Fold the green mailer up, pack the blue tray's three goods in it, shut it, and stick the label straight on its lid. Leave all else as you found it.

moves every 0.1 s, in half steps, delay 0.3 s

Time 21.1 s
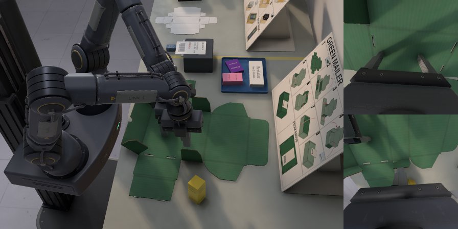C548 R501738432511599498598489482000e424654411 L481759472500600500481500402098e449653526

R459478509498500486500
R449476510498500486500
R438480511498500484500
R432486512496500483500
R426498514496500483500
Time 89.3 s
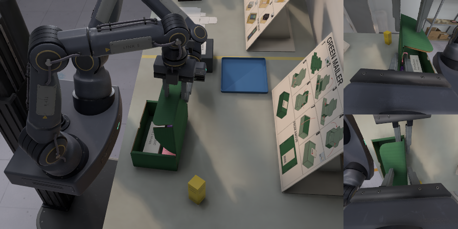C548 R490710457495600501598505479039e416648441 L495724466480534408402500521013e452657550

L517500560500500500540e497502508
L529504568502502500540
L539512563508504497500
L554534520521512492500
R498502500 L562552471535522490500
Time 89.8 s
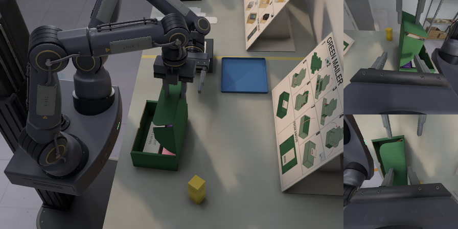C548 R490710457495600501598505479039e416648441 L499725479480534408402500521082e451657553

R486508502500500498500 L561562443542526489500
R471514505500500496497 L552560433538522486500
R459520507499500490500 L517552421521512490500
R455526509498500484497 L486544408508504497500
R455534509496500479500e438486477 L469540402e514510447
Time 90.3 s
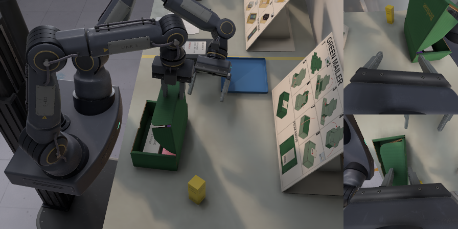C548 R488711458496600500598504479039e415648441 L515737477469558425407500538100e465664544

R457542509497500477500 L465538403e510508449
R463546508497500477500 L469526436
R469548507497500477500 L475512471
R475550505497500477500 L485504492
R481548504497502477503
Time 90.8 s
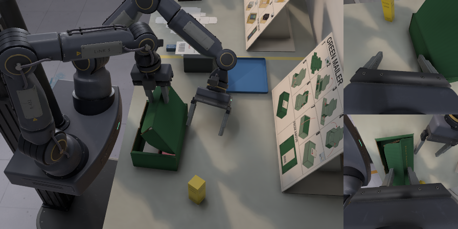C548 R477719460513599497597487480037e400644434 L510749453468564430409499541100e472669529

R490546501496502481500
R494542501498500486504
R492532501501500494500
R492526501502500502513
R488520501503500512500
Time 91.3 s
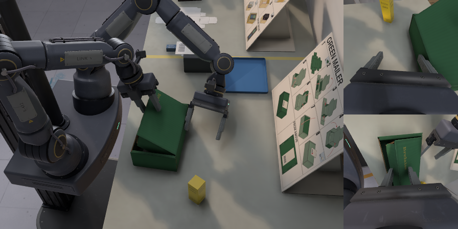C548 R471730462531595493593468481041e391644429 L509749451469564430409500541098e472669528

R481518504504500519500
R482520502507502527500
R486520502507500531500
R492518501507500531500
R494516501507500529500
